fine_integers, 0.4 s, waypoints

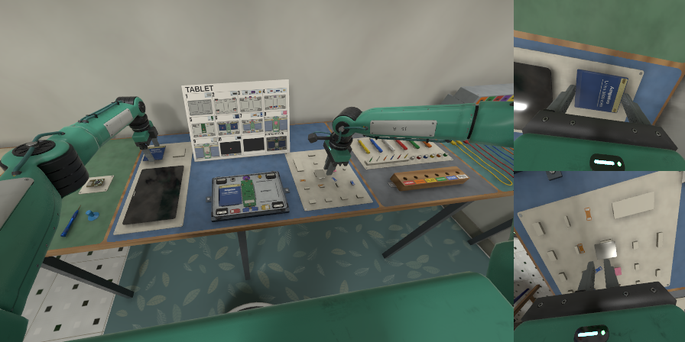R 582 -349 43, 0 0 -100, 100 -6 0, 18. L 816 344 16, 0 0 -100, 100 -1 0, 90. Base. Camera 132 -12 574, 67 -10 -74, -14 -99 0
58167,-34909,4312,-22810,-21550,-43,1800,81575,34441,1635,-22241,-22123,37,8956,0,0,0

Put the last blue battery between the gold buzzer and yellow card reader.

58135,-34882,4348,-22811,-21550,-46,1800,78007,31741,5596,-22246,-22137,12,8763,1,22,2
